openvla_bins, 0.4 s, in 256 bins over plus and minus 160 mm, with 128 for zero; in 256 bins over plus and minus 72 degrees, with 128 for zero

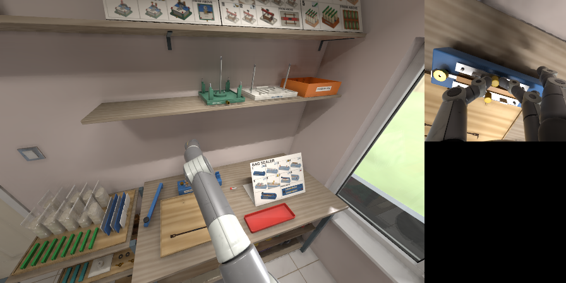R -123 265 1077, 2 83 55, 83 -32 46, 12, tips 0 -19 175, 30 95 177, 0 16 177, -30 94 176. Base. Camera 886, 0 -85 -53

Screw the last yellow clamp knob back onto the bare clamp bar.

128 124 126 128 128 128 0 128 128 128 128 128 128 128 128 128 128 128 128 128 128 128
